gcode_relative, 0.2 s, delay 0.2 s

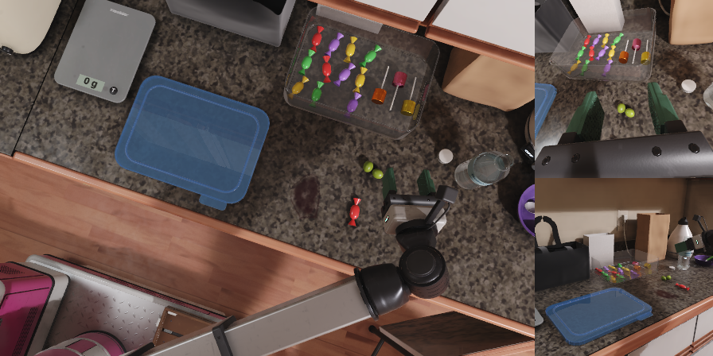R 565 747 159, -29 85 -44, 96 29 -8, 56. Camera 366 541 1043, -5 14 -99, 95 32 0

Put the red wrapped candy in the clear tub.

G91 G1 X-15.1 Y-27.0 Z-37.4 A-2.1 B-1.9 C-2.5 S56.0
